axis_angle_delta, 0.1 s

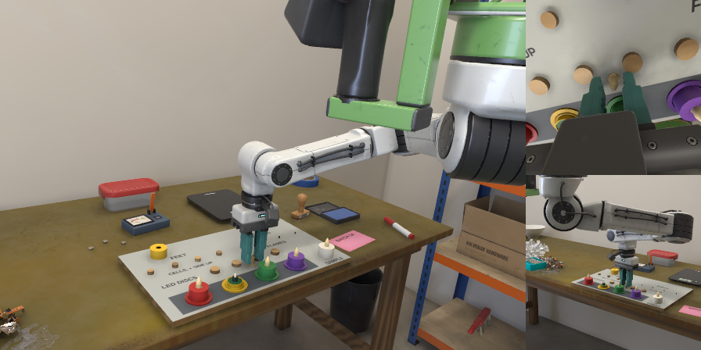R 759 -63 781, 0 0 -100, -34 -94 0, 23. Camera 247 626 1234, 56 -77 -29, -79 -60 7

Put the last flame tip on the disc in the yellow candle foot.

position: 0.1 0.0 -0.3; rotation: -0.41 -0.91 0.01 0.2
